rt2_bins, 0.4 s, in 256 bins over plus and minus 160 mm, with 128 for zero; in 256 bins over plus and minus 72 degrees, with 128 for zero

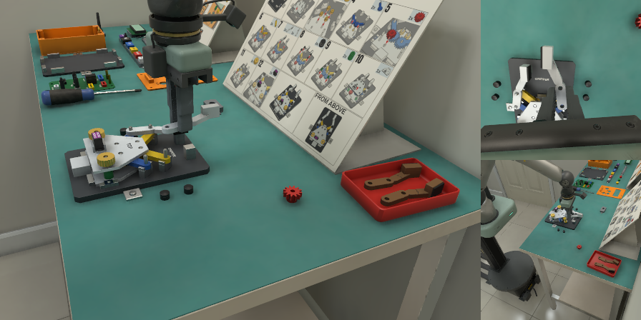R 578 143 87, 0 0 -100, 15 -99 0, 15. Camera 410 -401 363, 38 77 -52, 90 -43 3

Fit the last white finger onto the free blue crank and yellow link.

0 122 127 124 128 128 128 254
